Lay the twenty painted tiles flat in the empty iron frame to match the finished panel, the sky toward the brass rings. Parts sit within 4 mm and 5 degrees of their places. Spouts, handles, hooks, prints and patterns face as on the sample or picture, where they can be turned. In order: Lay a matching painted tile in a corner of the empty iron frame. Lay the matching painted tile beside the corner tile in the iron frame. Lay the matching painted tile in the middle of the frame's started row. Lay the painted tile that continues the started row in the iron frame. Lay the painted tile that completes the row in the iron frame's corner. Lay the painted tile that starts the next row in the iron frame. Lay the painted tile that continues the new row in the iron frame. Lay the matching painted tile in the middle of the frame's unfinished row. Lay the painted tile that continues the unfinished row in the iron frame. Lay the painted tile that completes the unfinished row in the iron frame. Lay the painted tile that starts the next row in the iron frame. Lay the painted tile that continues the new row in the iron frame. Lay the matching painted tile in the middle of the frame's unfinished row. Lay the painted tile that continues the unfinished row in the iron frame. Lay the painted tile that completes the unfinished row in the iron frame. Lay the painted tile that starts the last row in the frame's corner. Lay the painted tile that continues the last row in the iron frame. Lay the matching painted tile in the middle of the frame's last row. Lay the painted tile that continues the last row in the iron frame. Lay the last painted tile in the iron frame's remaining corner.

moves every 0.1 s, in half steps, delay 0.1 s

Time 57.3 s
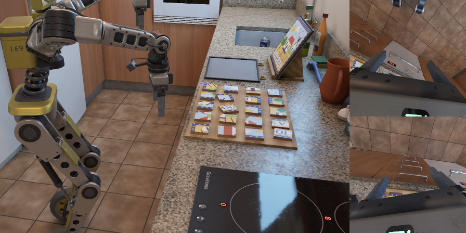C528 R488630514500600500481500598110e427555481 L465592623500600500481500598110e430555684

hold
B498500494
B494500480
B490500462
R498500497 L498498497 B486501448
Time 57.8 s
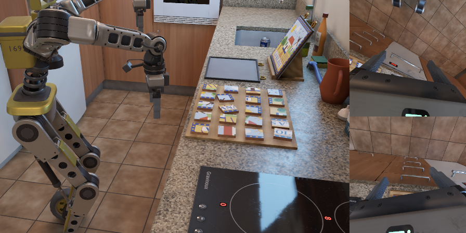C528 R483630509500600500485500599110e423555479 L464592619500600500485500599110e431555682

R498500497 B484501443
L499500498 B484501445
B487500455
B492500472
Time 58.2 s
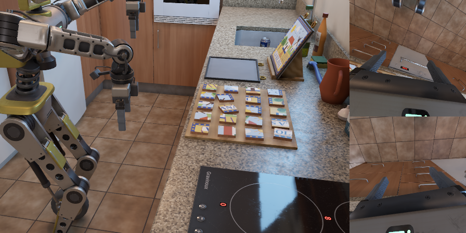C528 R460629489500600500502500600110e397555470 L460592602500600500502500600110e438555670

B499500489
R505500504 L503502505 B506500492
B515500483
R501502497 L502500499 B524500470
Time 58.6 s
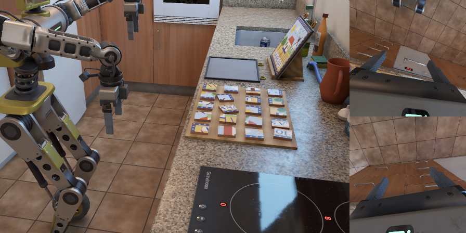C528 R456629485500600500507500600110e388555469 L461592597500600500507500600110e442555665

L502500496 B532499459
B538498449
R500500500 B544497441
R499500498 B550497434
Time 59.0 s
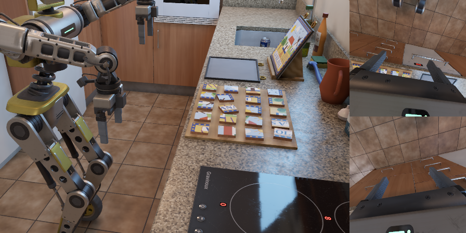C528 R455629471500600500521500598110e387555465 L476592581500600500521500598110e463555653

R499502498 B554497429
B556496426
L499500498 B557496425
B556496425
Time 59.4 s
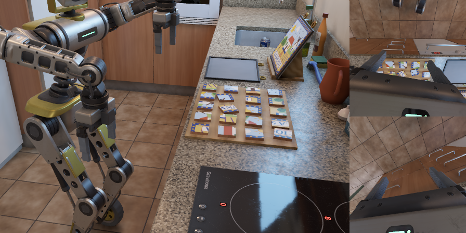C528 R450629449500600500542500591110e382556458 L495592552500600500542500591110e498555625

B555496427
B552496431
B547497437
B542498444
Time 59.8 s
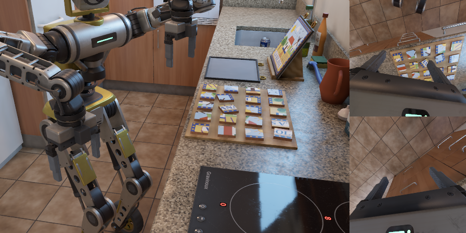C528 R440630428500600500561500579110e375556452 L507592518500600500561500579110e526555589

B536499453
B528499463
B519499473
R501498502 B511500485
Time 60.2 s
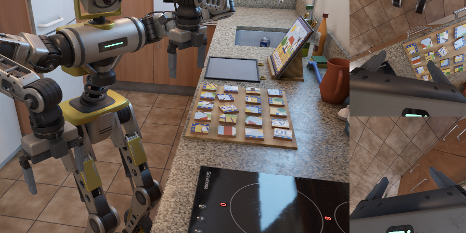C528 R432630416500600500571500570110e371556449 L510592497500600500571500571110e540555562

L501500504
L502500503
hold
hold
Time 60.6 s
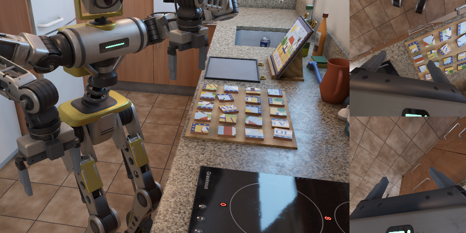C528 R431629416500600500572500569110e370555448 L511592495500600500572500569110e542555557

hold
hold
hold
L505504504500494500460
L515510509500486500460
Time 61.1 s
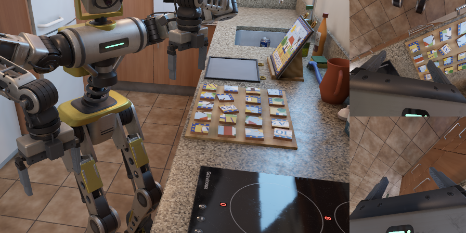C528 R431629415500600500572500569110e370555449 L511592495500600500572500569110e542555557

L535524520500468500475
L550538532500448500500
L563546540500436500500
L569550543500430500500
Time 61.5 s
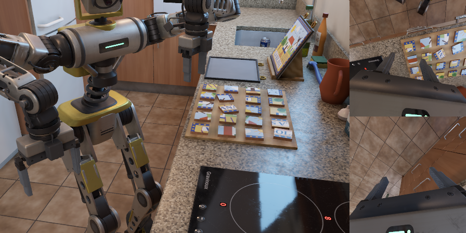C528 R431630415500600500572500569110e370555448 L518597499500600500553500585067e546558564

L572550544500428500500
L572550544500428500500e518520567
L570552545500428500500
L570550545500428500500
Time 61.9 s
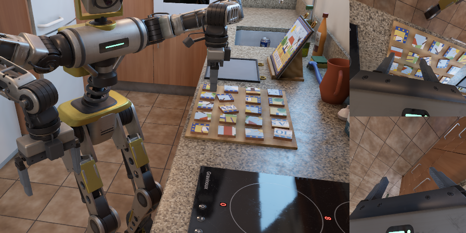C528 R431629415500600500572500569110e370555448 L533608509500600500501500600067e551563578

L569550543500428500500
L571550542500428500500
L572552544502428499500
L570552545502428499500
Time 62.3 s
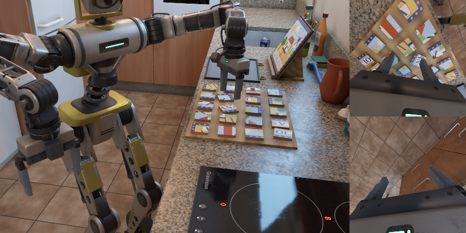C528 R431629415500600500572500569110e370555448 L549620519500600500448500585067e554569591

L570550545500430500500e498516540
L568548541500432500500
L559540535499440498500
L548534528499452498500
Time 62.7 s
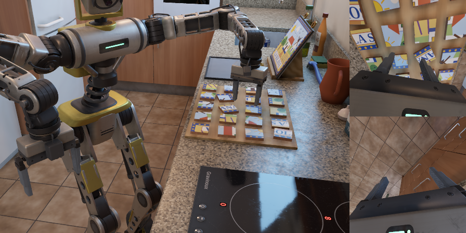C528 R431630415500600500572500569110e370556449 L565631528499600500411499545067e553574599

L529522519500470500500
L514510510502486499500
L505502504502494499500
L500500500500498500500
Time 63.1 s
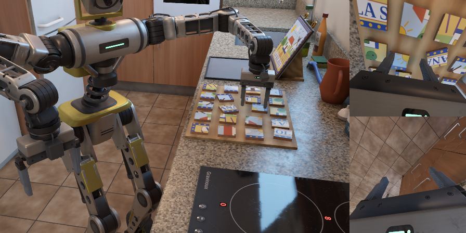C528 R431629415500600500572500569110e370556449 L572636533500600500402500521067e553576602

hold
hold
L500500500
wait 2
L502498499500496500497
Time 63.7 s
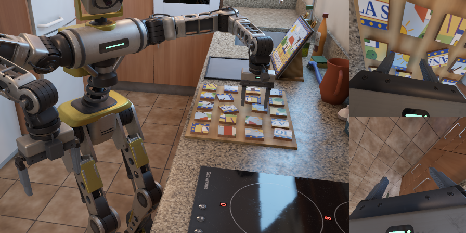C528 R431629415500600500572500569110e370556449 L572636533500600500402500520067e553576602

L503496501500486500500
L508494502500468500500
L512496504500450500500
L515496504500438500500
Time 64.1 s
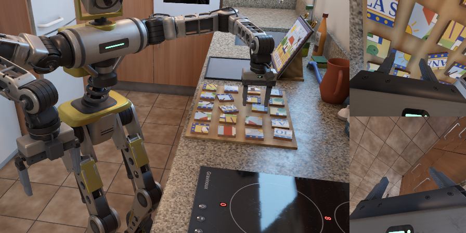C528 R431629415500600500572500569110e370556449 L573635533500600500400500503064e553576602

L516498506500432500500
L516500506500432500500
L516502506500430500500e501494497
L516502506500430500500
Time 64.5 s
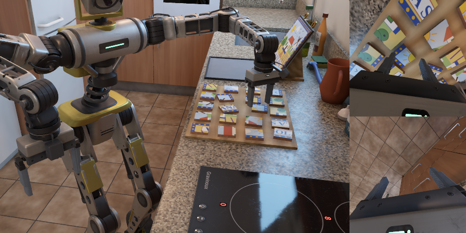C528 R431629415500600500572500569110e370556449 L577635534500600500412500453064e553577602

L518500505500430500500
L518502505500430500500
L515504504500434500500
L513504506500442500500
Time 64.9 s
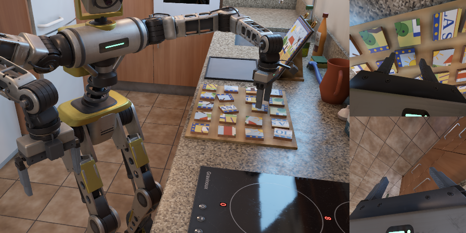C528 R431630415500600500572500569110e370555448 L581636535500600500448500414064e553576602

L512502504500454500500
L508502502502470499500
L503502501502486499500
L500500500500496500500
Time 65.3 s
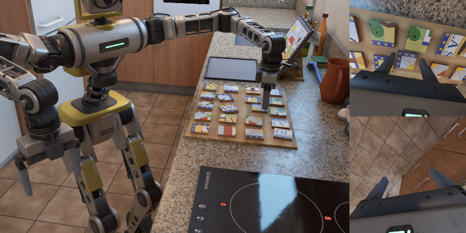C528 R431629415500600500572500569110e370555448 L583636536500600500476500403064e553576602

hold
hold
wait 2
L501510502
L501518502499500498500
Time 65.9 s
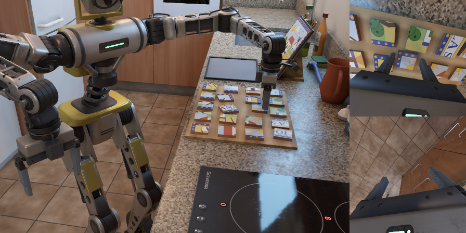C528 R431629415500600500572500569110e370555448 L583636536500600500477500403064e553576602

L503520501
L500516500
hold
hold
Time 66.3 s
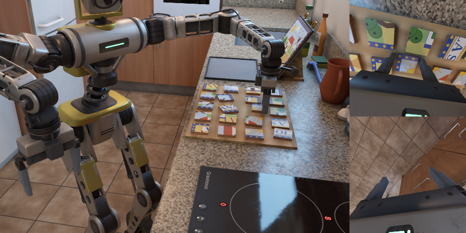C528 R431629415500600500572500569110e370555448 L583640536500600500477500403064e553578602

hold
L500500500500500500484
hold
hold
hold
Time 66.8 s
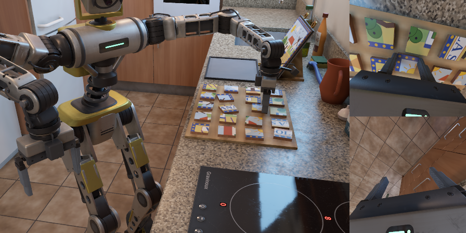C528 R431629415500600500572500569110e370555448 L583640536500600500477500403055e553578602

L500492500500500500493
L500478500500500500504
L501470504
L500474514e496486512
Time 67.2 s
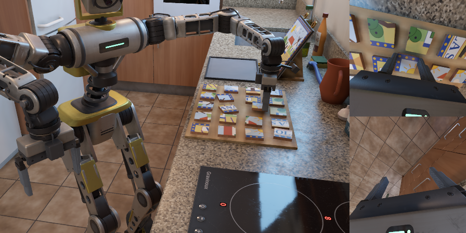C528 R431629415500600500572500569110e370555448 L583637536501600500477500403055e553577602

L498480540
L497484576500498500500
L497490605
L499494618
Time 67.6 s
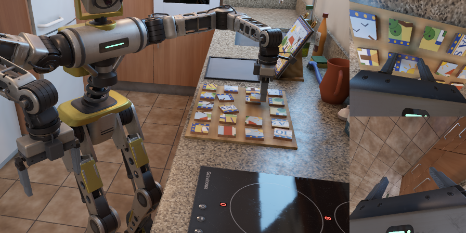C528 R431630415500600500572500569110e370555448 L583633549501600499478500402055e551576611

L499498625501498502500
L500500627
L502500626
L503500625
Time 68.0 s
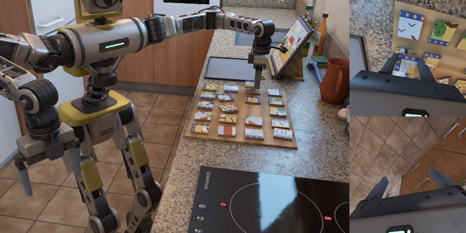C528 R431629415500600500572500569110e370555448 L583633576500600499479499402055e540582632

L506500625502498499500
L509500626e446534545
L512500627501498502500
L515502624501498502500
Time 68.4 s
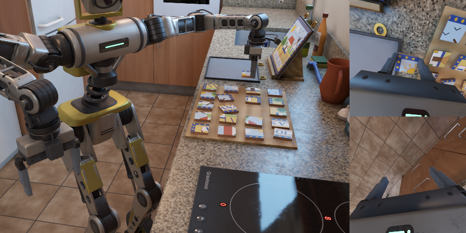C528 R431629415500600500572500569110e370555448 L584633605501600499480499402055e527589645

L518502625502498499500
L519502624502498499500
L522504624
L528508623502498499500e502500499
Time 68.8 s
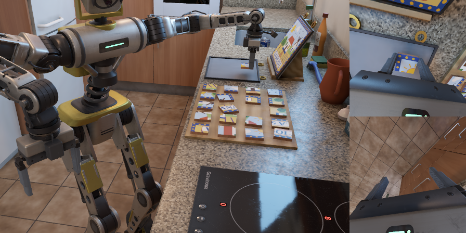C528 R431629415500600500572500569110e370555448 L588633632500600499481499402055e520592650

L531512619e513498491
L533512612502498499500e531486482
L536510598502498499500e545480470
L531510576
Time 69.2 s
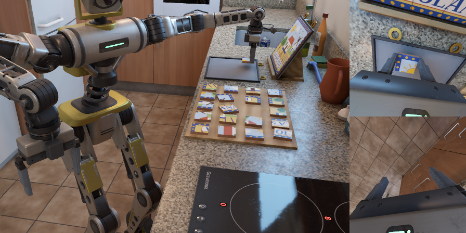C528 R431629415500600500572500569110e370555448 L595636658500600499483499401055e523590648

L528508556
L523506542
L517504525502498499500
L510500512
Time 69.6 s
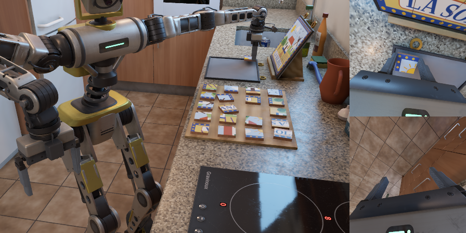C528 R431629415500600500572500569110e370555448 L600638670500600499483499401055e534585639

hold
L503498501
hold
hold
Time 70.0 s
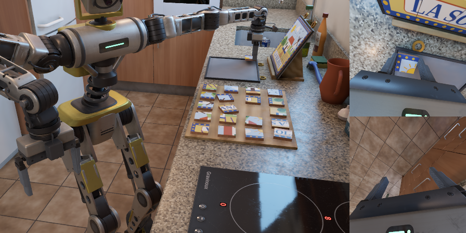C528 R431629415500600500572500569110e370555448 L600638671501600500484500401055e538583635

hold
L498504501
L498508501501500502500
L498514501
L500516500
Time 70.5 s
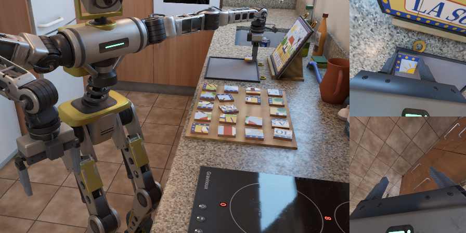C528 R431629415500600500572500569110e370555448 L600639672500600500484500401055e538584635

L499512503
L501506502
hold
hold
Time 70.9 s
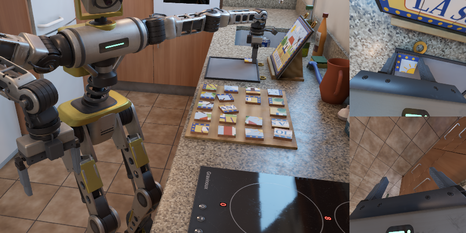C528 R431629415500600500572500569110e370555448 L600641672500600500484500401055e539584634

hold
L500500500500500500512
hold
hold
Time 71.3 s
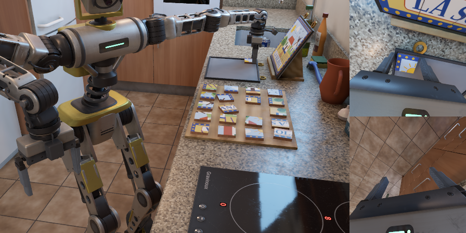C528 R431629415500600500572500569110e370555448 L600641672500600500484500401067e539584633

hold
L500498500
L502484499e496494505
L499470496e490492514
L495470484e468506535
L491478472
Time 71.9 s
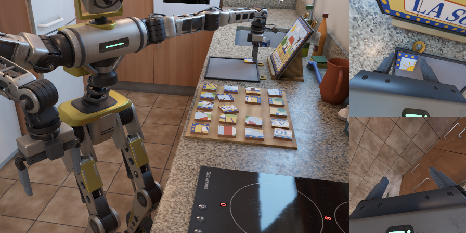C528 R431629415500600500572500569110e370555448 L600638671500600500484500401067e538583635

L490482466
L485484448
L479488428
L474490414
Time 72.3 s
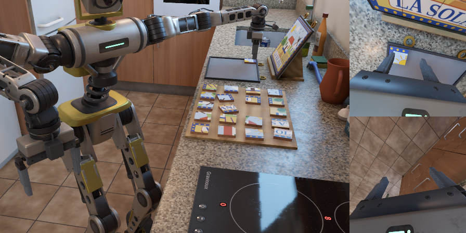C528 R431629415500600500572500569110e370555448 L598633663500600500484501401067e529588644

L470494397
L465498382
L463500376
L465502374
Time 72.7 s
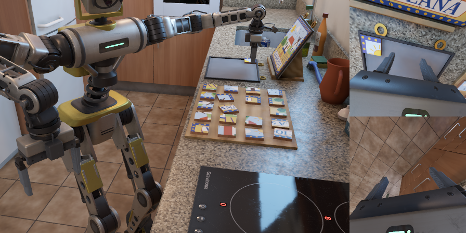C528 R431629415500600500572500569110e370555448 L591632641501600501484501401067e521591650

L465504374e510502493
L467502373e520500487
L467500373e530492480
L467502373
